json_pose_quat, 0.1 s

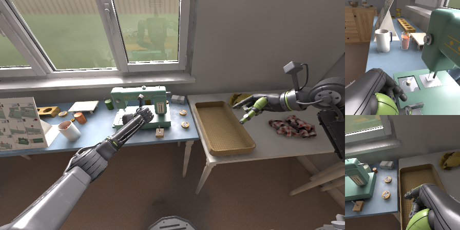R 424 -307 325, 7 68 -73, 92 -33 -21, 71, tips 15 -13 123, 16 104 124, 6 43 74, -10 40 66, -21 39 60. L 675 184 99, 63 4 -77, 6 -100 -1, 2, tips 15 -34 124, 16 -60 125, 7 -43 74, -10 -40 66, -21 -39 59. Base. Camera 106 -12 636, 73 -8 -68, -11 -99 0
{"right": {"position": [0.424, -0.307, 0.325], "rotation": [0.286, -0.781, -0.504, -0.233], "gripper": 0.071, "thumb": [0.015, -0.013, 0.123], "index": [0.016, 0.104, 0.124], "middle": [0.006, 0.043, 0.074], "ring": [-0.010, 0.040, 0.066], "little": [-0.021, 0.039, 0.060]}, "left": {"position": [0.675, 0.184, 0.099], "rotation": [0.012, -0.942, -0.027, -0.335], "gripper": 0.002, "thumb": [0.015, -0.034, 0.124], "index": [0.016, -0.060, 0.125], "middle": [0.007, -0.043, 0.074], "ring": [-0.010, -0.040, 0.066], "little": [-0.021, -0.039, 0.059]}, "base": [0.000, 0.000, 0.000]}

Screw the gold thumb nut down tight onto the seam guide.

{"right": {"position": [0.428, -0.297, 0.328], "rotation": [0.353, -0.794, -0.432, -0.242], "index": [0.016, 0.106, 0.124], "ring": [-0.010, 0.040, 0.065]}, "left": {"thumb": [0.016, -0.034, 0.124], "index": [0.016, -0.061, 0.125], "middle": [0.007, -0.043, 0.073]}}
